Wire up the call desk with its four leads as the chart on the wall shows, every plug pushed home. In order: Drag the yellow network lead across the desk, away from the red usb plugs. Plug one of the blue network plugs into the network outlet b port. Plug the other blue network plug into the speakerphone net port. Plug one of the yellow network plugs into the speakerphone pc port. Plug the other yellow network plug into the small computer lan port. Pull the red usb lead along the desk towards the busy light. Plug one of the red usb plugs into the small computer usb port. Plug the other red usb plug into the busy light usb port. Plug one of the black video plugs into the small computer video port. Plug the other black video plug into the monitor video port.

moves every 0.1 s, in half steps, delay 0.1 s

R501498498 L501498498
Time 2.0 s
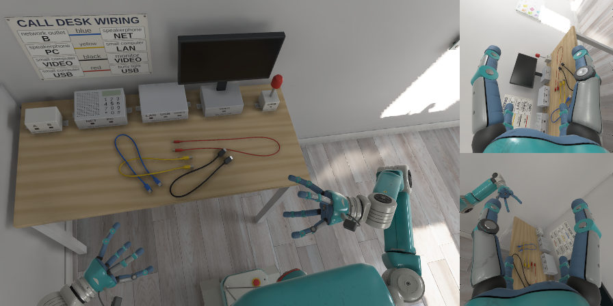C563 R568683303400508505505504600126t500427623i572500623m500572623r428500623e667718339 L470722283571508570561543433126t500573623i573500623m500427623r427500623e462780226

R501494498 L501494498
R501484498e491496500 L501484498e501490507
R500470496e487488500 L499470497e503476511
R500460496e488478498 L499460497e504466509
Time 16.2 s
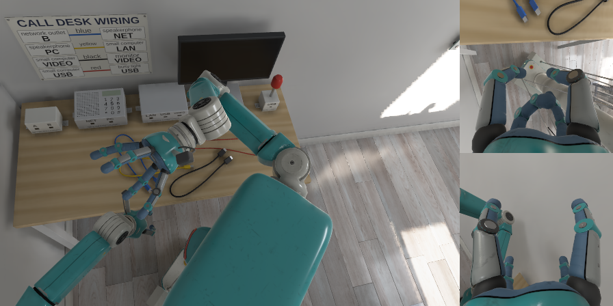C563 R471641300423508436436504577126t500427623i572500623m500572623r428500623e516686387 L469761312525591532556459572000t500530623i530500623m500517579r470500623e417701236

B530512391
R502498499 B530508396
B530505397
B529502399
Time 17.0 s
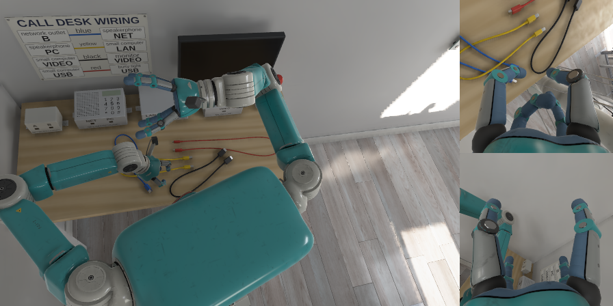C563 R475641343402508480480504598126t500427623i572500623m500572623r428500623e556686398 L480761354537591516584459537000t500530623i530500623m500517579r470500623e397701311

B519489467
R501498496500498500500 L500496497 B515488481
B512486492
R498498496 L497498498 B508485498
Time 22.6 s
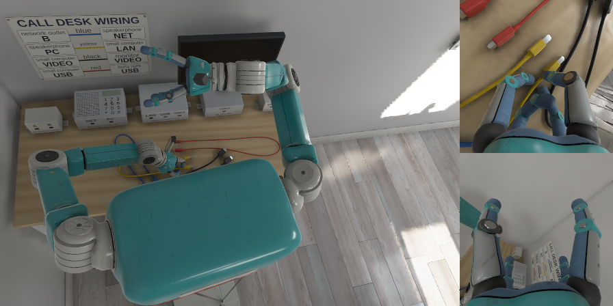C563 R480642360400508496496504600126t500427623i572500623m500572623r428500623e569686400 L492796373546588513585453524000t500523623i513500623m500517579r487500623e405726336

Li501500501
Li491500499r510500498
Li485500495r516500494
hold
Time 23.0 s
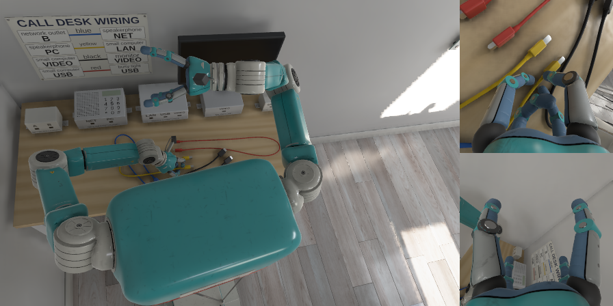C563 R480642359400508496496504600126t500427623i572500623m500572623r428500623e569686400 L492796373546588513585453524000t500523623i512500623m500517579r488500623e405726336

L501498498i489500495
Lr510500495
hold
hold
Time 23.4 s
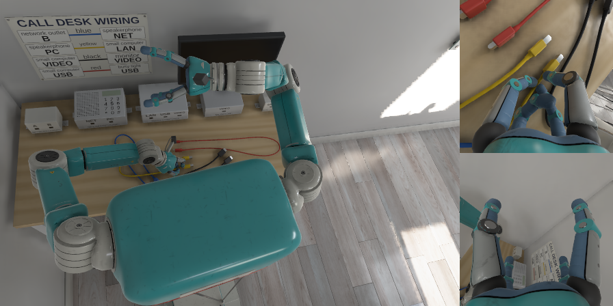C563 R480642360400508496496504600126t500427623i572500623m500572623r428500623e569686400 L492796373546588513585453524000t500523623i507500623m500517579r492500623e405726336

hold
hold
hold
L497484495
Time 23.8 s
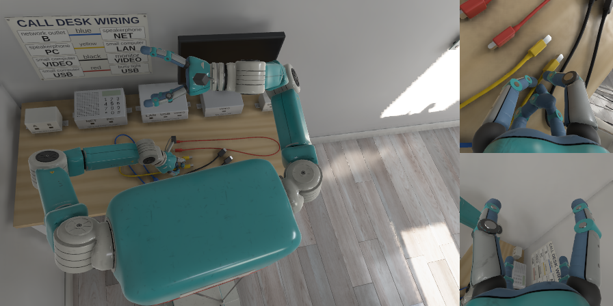C563 R480642360400508496496504600126t500427623i572500623m500572623r428500623e569686400 L492796373546588513585453524000t500523623i507500623m500517579r492500623e405726336

L491470489e485480502
L476462475499496502500e467474491
L460462458499494504500
L448460448499494504500
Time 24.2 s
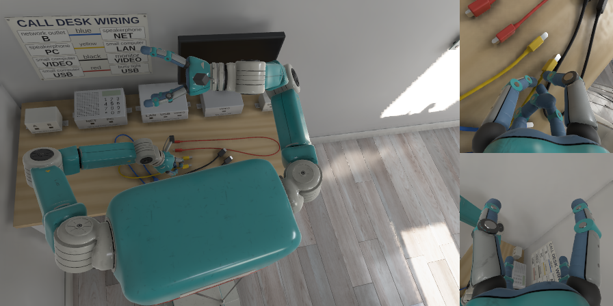C563 R480642360400508496496504600126t500427623i572500623m500572623r428500623e569686400 L489791370545588513585453525000t500523623i507500623m500517579r492500623e401723336

L441462444499492502500
L434468446499492502500
L429478451499492504500
L423490457497492503500e445468439
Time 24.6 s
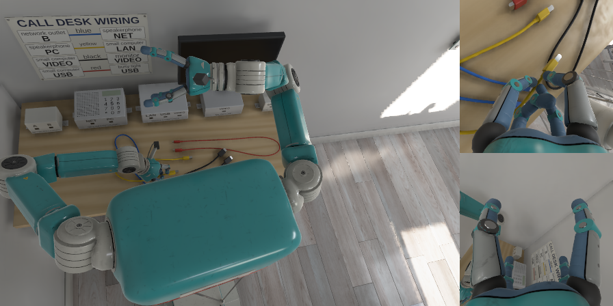C563 R480642360400508496496504600126t500427623i572500623m500572623r428500623e569686400 L476784359542589515584455530000t500523623i507500623m500517579r492500623e388717326

L421498463498492501500e449466436
L420502465499492502500e453466431
L419504465499490502500e458464428
L419504465499490502500e464462428
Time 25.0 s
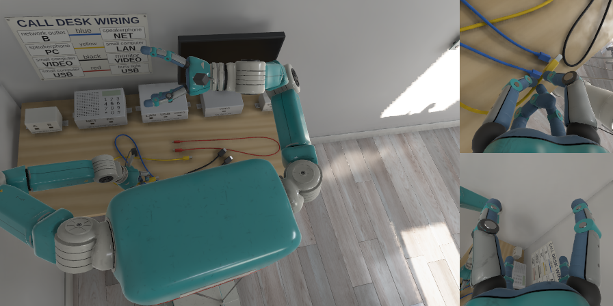C563 R480642360400508496496504600126t500427623i572500623m500572623r428500623e569686400 L459783350539590517583457536000t500523623i507500623m500517579r492500623e376710311

L420506467499492502500e469460431
L430512474499494502500
L441520481499496502500
L451528488
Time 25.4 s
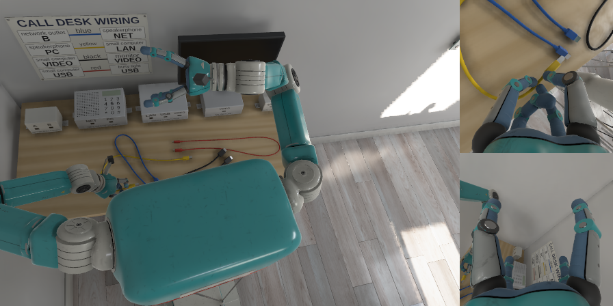C563 R480642359400508496496504600126t500427623i572500623m500572623r428500623e569686400 L441785343537591519581458542000t500523623i507500623m500517579r492500623e370702297

L460534493500498500500
L468534497
L471532498
L484518498
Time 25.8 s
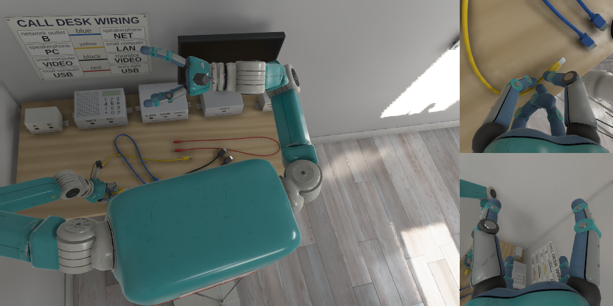C563 R479642359400508496496504600126t500427623i572500623m500572623r428500623e569686400 L432792342537591519580458543000t500523623i507500623m500517579r492500623e369702292

hold
hold
Lt500492500i504500499r496500499
L500498500i511500500r489500500
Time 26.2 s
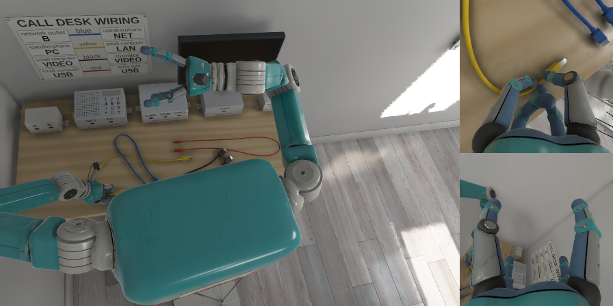C563 R480642359400508496496504600126t500427623i572500623m500572623r428500623e569686400 L430795342537591519580459543000t500523623i507500623m500517579r492500623e369702292

Lr489500500
Li512500500r487500501
Li512500500r488500501
hold
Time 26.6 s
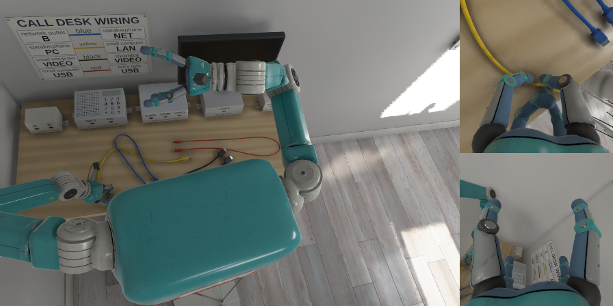C563 R480642359400508496496504600126t500427623i572500623m500572623r428500623e569686400 L430795342537591519580459543000t500515623i517500623m500517579r482500623e369702292

hold
hold
hold
L495478495
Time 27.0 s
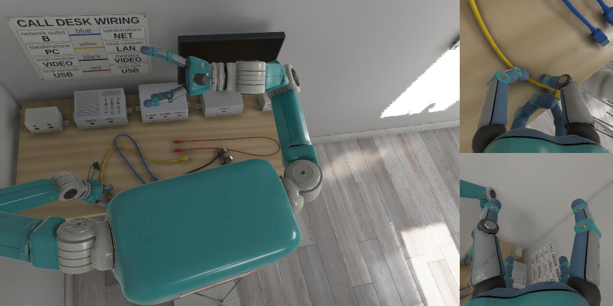C563 R480642359400508496496504600126t500427623i572500623m500572623r428500623e569686400 L430795342537591519580459543000t500515623i525500623m500517579r475500623e369702292

L491460493500502500500
L502448501499514502500
L518446511499524502500
L500498500500500500500
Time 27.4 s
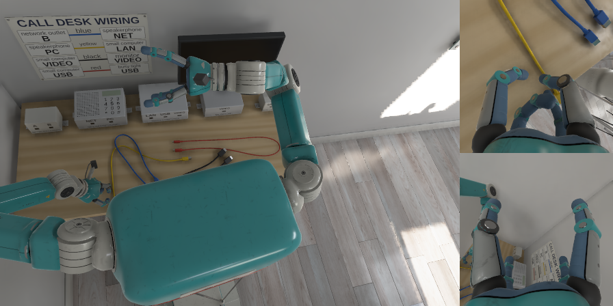C563 R480641359400507496496504600126t500427623i572500623m500572623r428500623e569686400 L429790341537591519581459542000t500515623i526500623m500517579r474500623e368699290

hold
hold
hold
hold
L506486516500508500500
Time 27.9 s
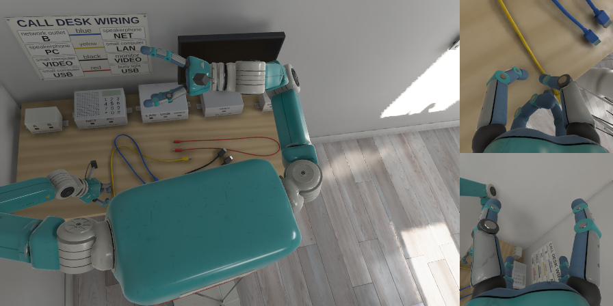C563 R479642359400508496496504600126t500427623i572500623m500572623r428500623e569686400 L429790341537591519581459542000t500515623i526500623m500517579r474500623e368699290

L511476536500516500500
L516466561499524502500
L522460577499530504500
L529458583499536504500
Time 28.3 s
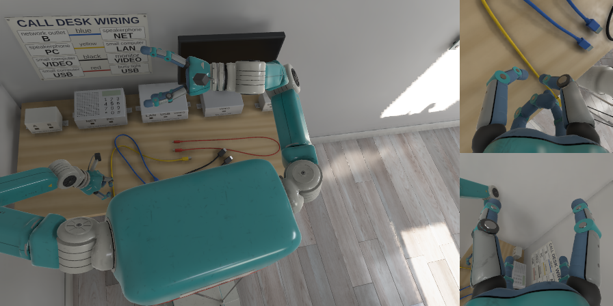C563 R479642359400508496496504600126t500427623i572500623m500572623r428500623e569686400 L431786349538591515585459533000t500515623i526500623m500517579r474500623e369697297

L529464581499538502500
L533474576501538502500
L535484568501536502500
L537488560500538500500
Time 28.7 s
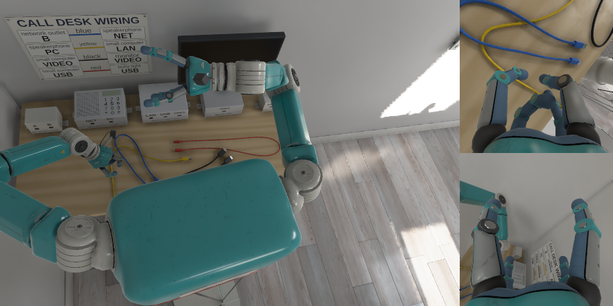C563 R479642360400508496496504600126t500427623i572500623m500572623r428500623e569686400 L437779366538592504592462509000t500515623i526500623m500517579r474500623e376698314

L539490553500538500500
L541492545502536501500
L545494538502536501500
L548492530502538501500
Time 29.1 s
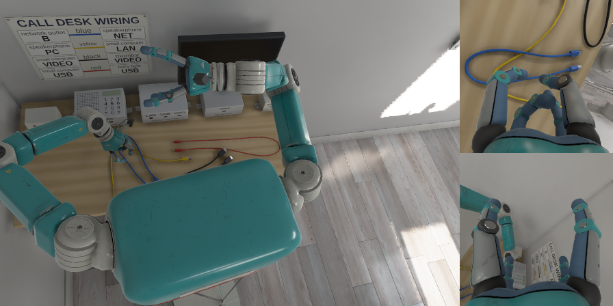C563 R479642360400508496496504600126t500427623i572500623m500572623r428500623e569686400 L446778378537592492591462482000t500515623i526500623m500517579r474500623e385701329

L549488524502538501500
L551486517500536500500e550496545
L554486507500538500500
L556486499500538500500
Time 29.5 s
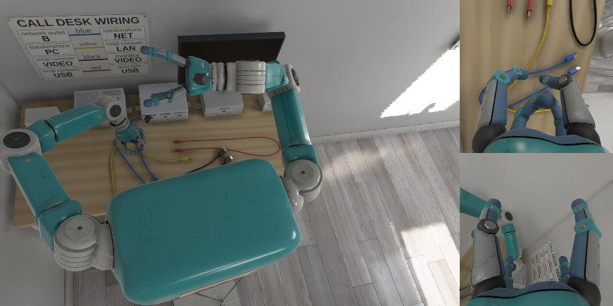C563 R479642360400508496496504600126t500427623i572500623m500572623r428500623e569686400 L457776384534592482582462457000t500515623i526500623m500517579r474500623e396702340

L560488494502536501500
L560490486502536501500
L562492478500538500500
L566494473500538500500
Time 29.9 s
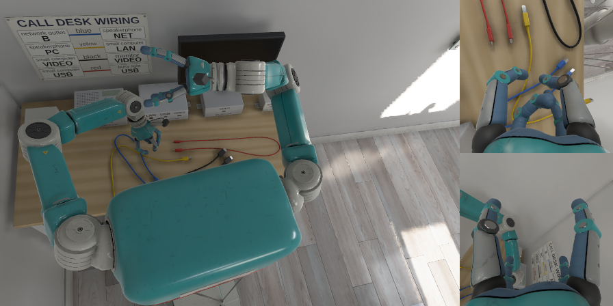C563 R479642360400508496496504600126t500427623i572500623m500572623r428500623e569686400 L469774383527593474567462436000t500515623i526500623m500517579r474500623e407702347

L565498468500534500500
L554500470500528500500
L540500476500522500500
L522498488500512500500
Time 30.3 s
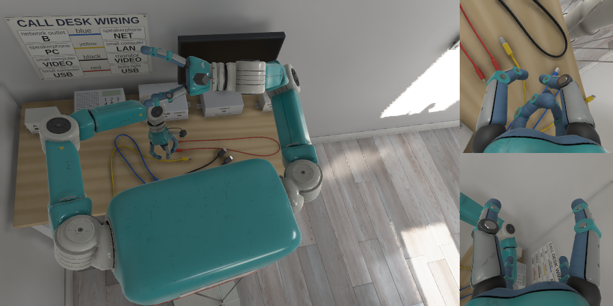C563 R480642360400508496496504600126t500427623i572500623m500572623r428500623e569686400 L482774377520593467548462421000t500515623i526500623m500517579r474500623e417703352

hold
L501498498
hold
B500500501
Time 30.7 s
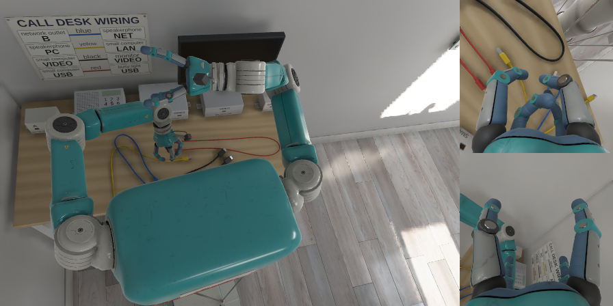C563 R479642360400508496496504600126t500427623i572500623m500572623r428500623e569686400 L485774375518592466544462419000t500515623i526500623m500517579r474500623e420703352

B500500510
B500500527
L499496498 B500500545
R497498495 B500502556
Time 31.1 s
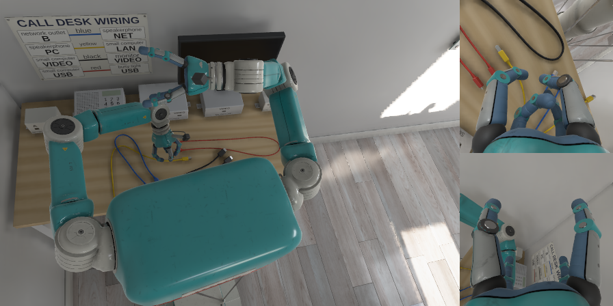C563 R478642359401507493493504600126t500427623i572500623m500572623r428500623e566686402 L483774374519592467547462420000t500515623i526500623m500517579r474500623e418703349

L498498499 B500504559
B500505556
B500507546
B500509530
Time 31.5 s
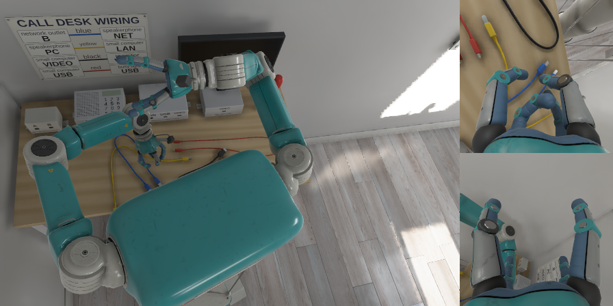C563 R468642352403508476476504597126t500427623i572500623m500572623r428500623e547686410 L470774368524592471560462429000t500515623i526500623m500517579r474500623e411703333

hold
R505496499
L504496498
hold
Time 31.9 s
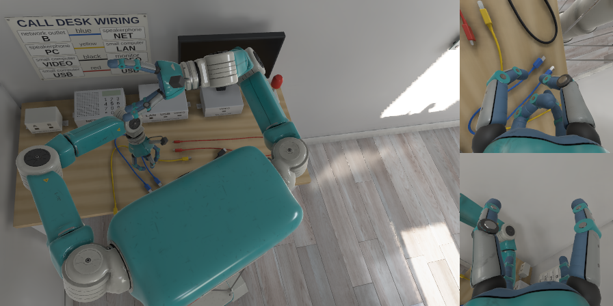C563 R466642350405508471471504596126t500427623i572500623m500572623r428500623e542686411 L467774366526592472563462432000t500515623i526500623m500517579r474500623e410703327

hold
hold
hold
hold
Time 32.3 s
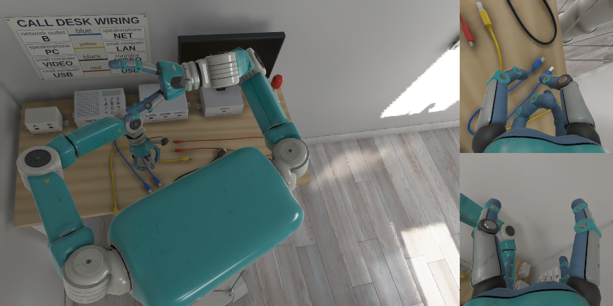C563 R466642349405508471471504596126t500427623i572500623m500572623r428500623e543686411 L468774366526592472563462433000t500515623i526500623m500517579r474500623e410703327

L498512496 B500500500
L493528496
L491542492
L489550496502500501500
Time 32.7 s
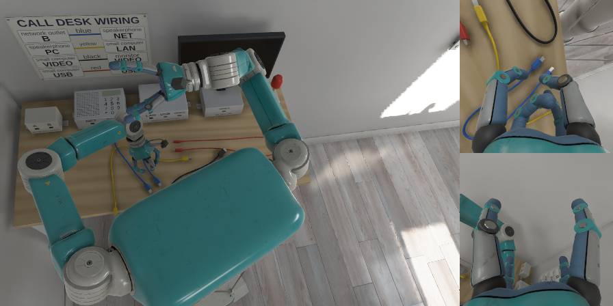C563 R467642348405508471471504596126t500427623i572500623m500572623r428500623e543686410 L467777364526592472563462433000t500515623i526500623m500517579r474500623e410705326

L489548498
L493534496
L499514495
L501502498
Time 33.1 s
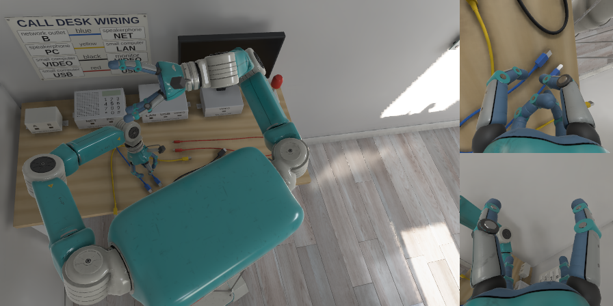C563 R466642349405508471471504596126t500427623i572500623m500572623r428500623e542686411 L465787364525593472563462432000t500515623i526500623m500517579r474500623e411711325

hold
R503498499
Li494500500r506500500
hold
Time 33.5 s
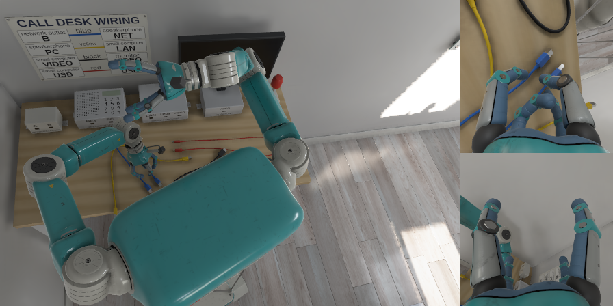C563 R466642349405508471471504596126t500427623i572500623m500572623r428500623e542686411 L464788364525593473564463432000t500515623i526500623m500517579r474500623e411711325

hold
Li497500500
hold
hold
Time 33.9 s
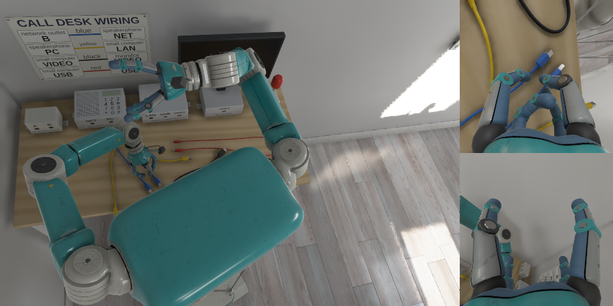C563 R466642349405508471471504596126t500427623i572500623m500572623r428500623e543686411 L464788365525593472563463432000t500515623i520500623m500517579r479500623e411711325

hold
hold
R499498497 L498498499
hold
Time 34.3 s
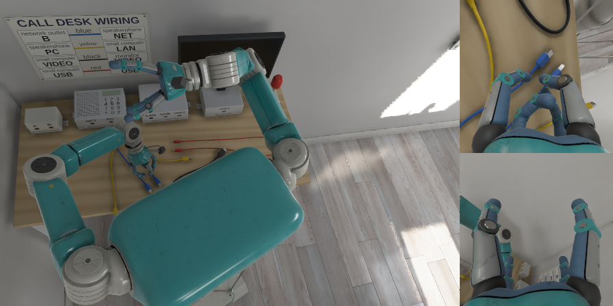C563 R467642349405508471471504596126t500427623i572500623m500572623r428500623e543686411 L465788364525593473563463432000t500515623i520500623m500517579r480500623e411711325

hold
hold
L514502488494502494500
L526508476488506488500
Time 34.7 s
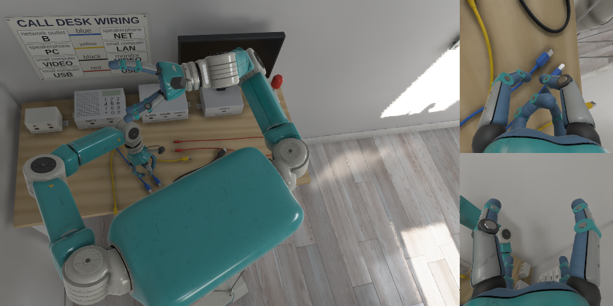C563 R466642349405508471471504596126t500427623i572500623m500572623r428500623e542686411 L464788365525593473563463432000t500515623i520500623m500517579r480500623e411711325

L527516474488506486500
L522522478488504488500
L516522489491502492500
L512516500496500495500
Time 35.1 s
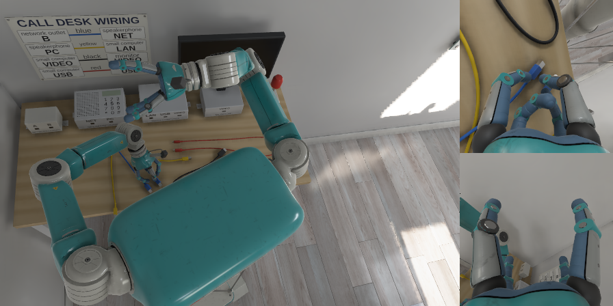C563 R466642349405508471471504596126t500427623i572500623m500572623r428500623e542686411 L469791359532587463557451434000t500515623i520500623m500517579r480500623e413717325

L510510506496500495500
L511506509494500494500
L509508508494498494500
L509508505494498494500
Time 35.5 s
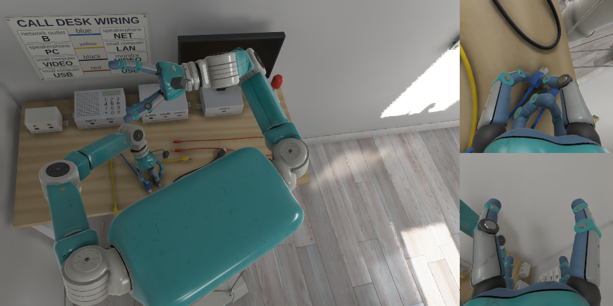C563 R466642349405508471471504596126t500427623i572500623m500572623r428500623e542686411 L472795360536584459555446436000t500515623i520500623m500517579r480500623e418720326

L503504502
L502500501498500499500
Lt500499499
Lr501500500
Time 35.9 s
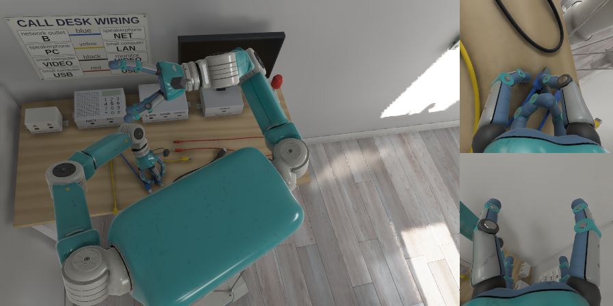C563 R466642349405508471471504596126t500427623i572500623m500572623r428500623e542686411 L473796361538582457554442439000t500515623i520500623m500517579r480500623e421722326

Lt500498498
L501500498t500498499
L501502498t500498499
Lt500498500
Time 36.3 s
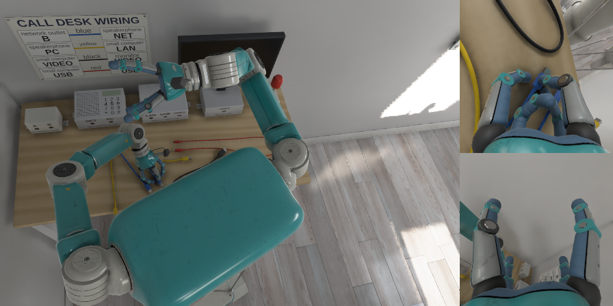C563 R466642349405508471471504596126t500427623i572500623m500572623r428500623e542686411 L473796361538582457554442439000t500514622i520500623m500517579r480500623e421722326

Lt500499500
Lt500499501r501500499
Lt500499501
Lt500499501
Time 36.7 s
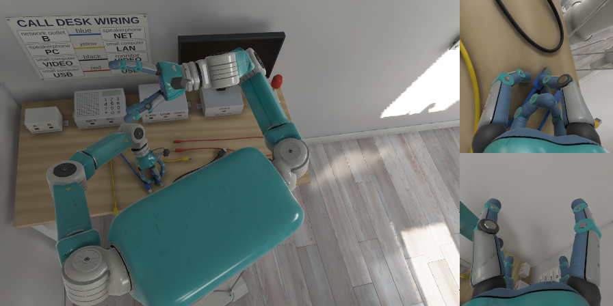C563 R466642349405508471471504596126t500427623i572500623m500572623r428500623e542686411 L473796361538582457554442439000t500514622i520500623m500517579r480500623e421722326

L501500498t500500501r499500500
L502498497r499500501
L502498497
Lt500501499
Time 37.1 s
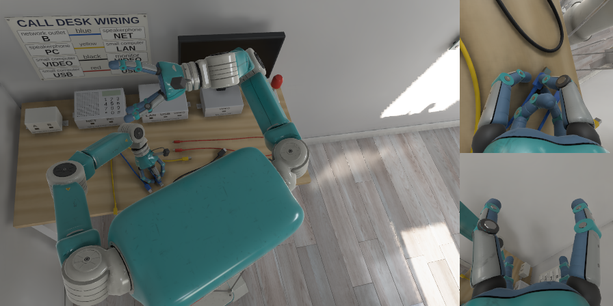C563 R466642349405508471471504596126t500427623i572500623m500572623r428500623e542686411 L473796361539582457554442439000t500514624i520500623m500517579r481500622e421722326

Lt500502498
hold
Lt500502498i491500500r508500500
Lt500501500i484500495r517500494
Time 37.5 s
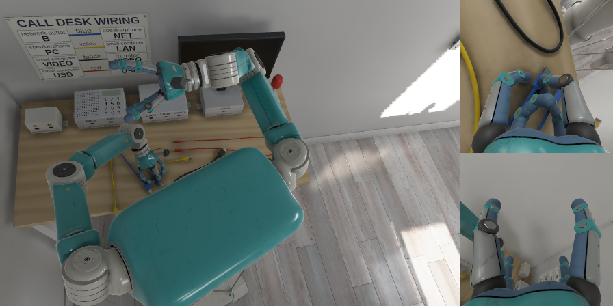C563 R466642349405508471471504596126t500427623i572500623m500572623r428500623e542686411 L473796361538582457554442439000t500515622i520500623m500517579r480500623e421722326

Lt500500501i483500494r518500493
Lt500499502i483500492r519500491
Li481500490r519500489
Lt500498501i481500489r519500488
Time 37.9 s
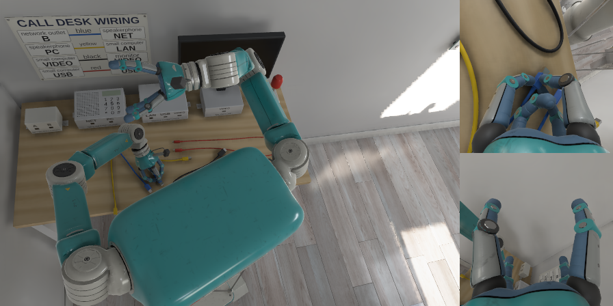C563 R466642349405508471471504596126t500427623i572500623m500572623r428500623e542686411 L473796361538582457554442439000t500516622i512500622m500517579r489500622e420722326

Lt500497501
Lt500496500
Lt500495499
Lt500495497
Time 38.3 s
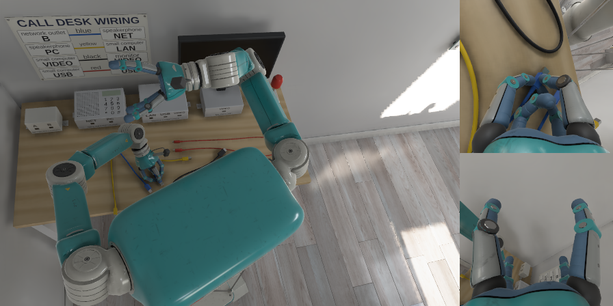C563 R466642349405508471471504596126t500427623i572500623m500572623r428500623e542686411 L473796361539582457554442439000t500515624i512500623m500517579r490500622e420722326

hold
hold
L500494500
L500486500
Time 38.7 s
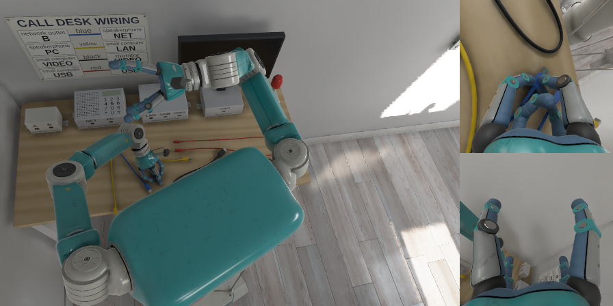C563 R466642349405508471471504596126t500427623i572500623m500572623r428500623e542686411 L473796361539582457554442439000t500514623i512500623m500517579r490500622e421722326

L501472498t500502500
L501462498t500504500
L501458498
L501460498t500503500
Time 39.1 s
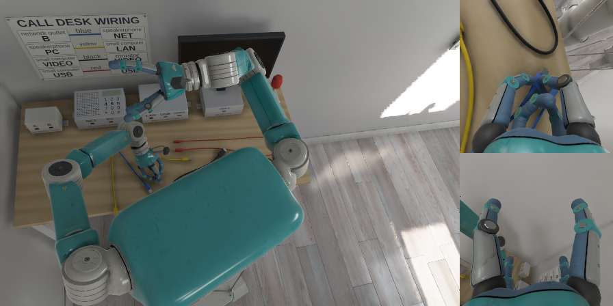C563 R466642349405508471471504596126t500427623i572500623m500572623r428500623e542686411 L473791361538582457554442439000t500515623i512500623m500517579r490500622e418720326

L501476498t500501500
L501490498t500497500
hold
hold
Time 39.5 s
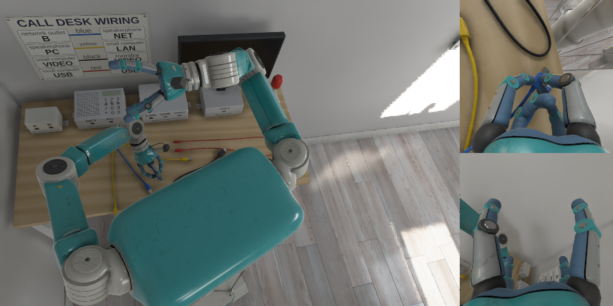C563 R466642349405508471471504596126t500427623i572500623m500572623r428500623e542686411 L473786361538582457554442439000t500517623i512500623m500517579r490500621e416717327

hold
L489488503501490503500
L476478505503480506500
L465470508505472507500
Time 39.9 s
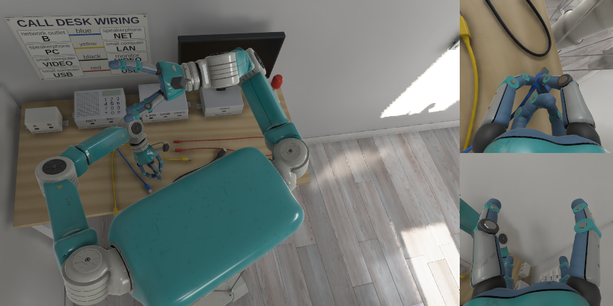C563 R466642349405508471471504596126t500427623i572500623m500572623r428500623e542686411 L472785362539582458556443440000t500515623i512500623m500517579r490500621e415716326

L463466508505466507500
L460466509504464509500
L460468509504464509500
L459470511502464508500
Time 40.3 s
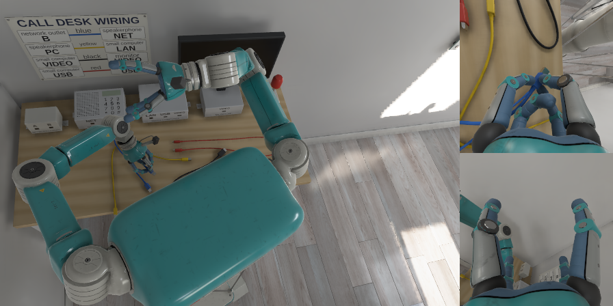C563 R466642349405508471471504596126t500427623i572500623m500572623r428500623e542686411 L464779364542586471572449454000t500515623i512500623m500517579r490500621e405710321

L459474511502466508500t500499500
L460478509502466508500
L460480509500464507500t500498499
L459482511499464506500t500497498
